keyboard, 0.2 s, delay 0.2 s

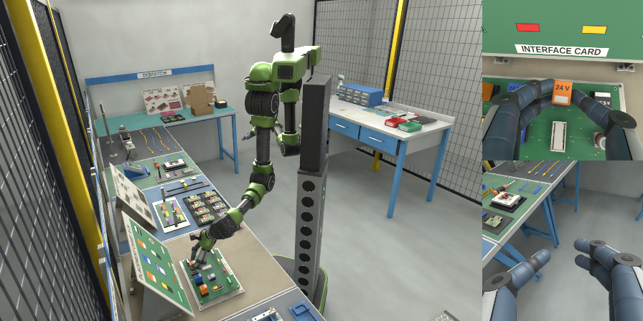R -6 793 2026, -67 57 48, 58 0 81, 30, tips 0 -24 145, 12 23 146, -12 23 146. L -243 933 966, -52 79 -33, -44 9 90, 14, tips 0 15 144, 12 -16 146, -12 -16 146. Base. Camera 1866, -2 43 90, 100 5 0

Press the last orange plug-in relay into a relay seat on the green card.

L> x14
